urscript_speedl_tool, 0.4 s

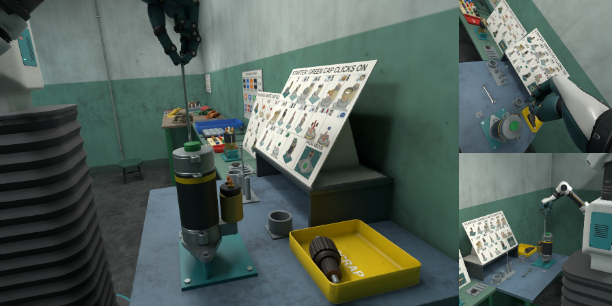R -89 -45 556, 9 100 2, 75 -8 66, 0, tips 16 39 124, 24 56 125, 6 53 124, -10 42 56, -22 41 51. Base. Camera 361, -2 25 97, 100 7 0

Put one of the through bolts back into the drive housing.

speedl(in_tool([-0.002, -0.002, 0.014, 0.00, 0.00, 0.00]), a=5)
rq_move(255)
set_thumb([0.000, 0.000, 0.000])
set_index([0.000, 0.000, 0.000])
set_middle([0.000, 0.000, 0.000])
set_ring([0.000, 0.000, 0.000])
set_little([0.000, 0.000, 0.000])
set_base([0.000, 0.000, 0.000])
